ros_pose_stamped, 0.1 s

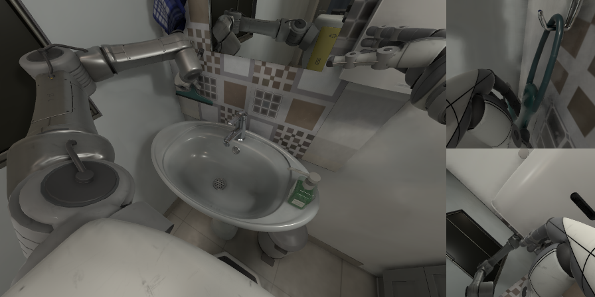R 506 0 1316, 38 92 -9, 92 -37 9, 104, tips 9 -10 133, 25 112 135, 7 113 135, -11 113 131. L 672 540 1039, 62 1 -79, 11 -99 6, 9, tips 17 -32 122, 21 -67 124, 7 -48 68, -11 -46 60. Camera 124 42 1389, 58 34 -74, 51 -86 0
right_pose: {position: {x: 0.5055, y: -0.0002, z: 1.3155}, orientation: {x: -0.595, y: -0.439, z: -0.577, w: 0.347}}
right_gripper: {position: 0.1037}
right_thumb: {thumb_x: 0.0088, thumb_y: -0.0099, thumb_z: 0.1331}
right_index: {index_x: 0.0249, index_y: 0.1122, index_z: 0.1349}
right_middle: {middle_x: 0.0065, middle_y: 0.1127, middle_z: 0.1354}
right_ring: {ring_x: -0.0114, ring_y: 0.1131, ring_z: 0.1314}
left_pose: {position: {x: 0.6725, y: 0.5405, z: 1.0394}, orientation: {x: 0.943, y: 0.060, z: 0.326, w: 0.013}}
left_gripper: {position: 0.0092}
left_thumb: {thumb_x: 0.0167, thumb_y: -0.0320, thumb_z: 0.1218}
left_index: {index_x: 0.0214, index_y: -0.0666, index_z: 0.1239}
left_middle: {middle_x: 0.0066, middle_y: -0.0483, middle_z: 0.0679}
left_ring: {ring_x: -0.0110, ring_y: -0.0464, ring_z: 0.0599}

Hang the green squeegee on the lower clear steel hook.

right_pose: {position: {x: 0.5054, y: -0.0007, z: 1.3155}, orientation: {x: -0.594, y: -0.439, z: -0.578, w: 0.347}}
left_pose: {position: {x: 0.6728, y: 0.5411, z: 1.0399}, orientation: {x: 0.944, y: 0.060, z: 0.326, w: 0.013}}
left_gripper: {position: 0.0000}
left_thumb: {thumb_x: 0.0236, thumb_y: -0.0548, thumb_z: 0.1128}
left_index: {index_x: 0.0224, index_y: -0.0456, index_z: 0.1120}
left_middle: {middle_x: 0.0066, middle_y: -0.0479, middle_z: 0.0677}
left_ring: {ring_x: -0.0110, ring_y: -0.0455, ring_z: 0.0604}
